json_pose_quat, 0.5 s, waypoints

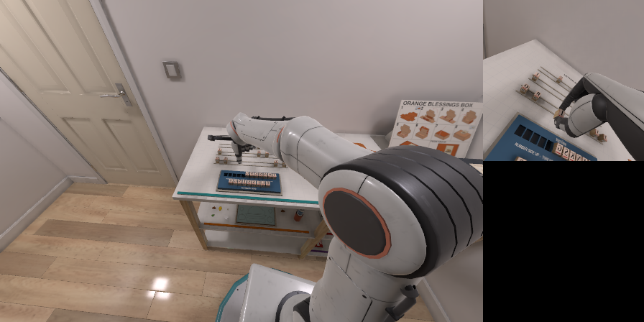R 579 341 89, 2 0 -100, 98 18 2, 6, tips 21 46 176, 22 83 178, 9 62 93, -14 58 82, -30 58 74. Base. Camera 20 179 633, 69 19 -70, 27 -96 0
{"arm": {"position": [0.579, 0.341, 0.089], "rotation": [0.005, 0.639, 0.769, 0.007], "gripper": 0.006, "thumb": [0.021, 0.046, 0.176], "index": [0.022, 0.083, 0.178], "middle": [0.009, 0.062, 0.093], "ring": [-0.014, 0.058, 0.082], "little": [-0.030, 0.058, 0.074]}, "base": [0.000, 0.000, 0.000]}

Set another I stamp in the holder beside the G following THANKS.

{"arm": {"position": [0.523, 0.310, 0.086], "rotation": [0.007, 0.640, 0.769, 0.002], "gripper": 0.000, "thumb": [0.022, 0.055, 0.174], "index": [0.023, 0.075, 0.175], "middle": [0.009, 0.063, 0.089], "ring": [-0.015, 0.060, 0.080], "little": [-0.030, 0.059, 0.072]}}
